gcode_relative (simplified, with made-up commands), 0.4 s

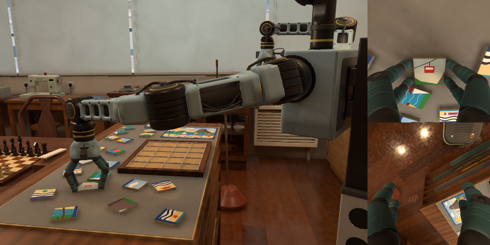R 412 -411 266, 0 0 -100, 0 100 0, 112, tips 19 -66 131, 19 66 131, -19 66 131, -19 -66 131. L 530 484 26, -1 1 -100, 59 81 0, 58, tips 19 37 132, 19 -37 131, -19 -37 131, -19 37 131. Base. Camera -234 952 397, 63 -74 -22, -77 -64 -2

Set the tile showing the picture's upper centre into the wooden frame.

T2 G91 G1 X0.1 Y-0.4 Z-3.2 A0.0 B0.0 C0.0 S58.9
T2 M100 (thumb) 0.0 0.7 -1.2
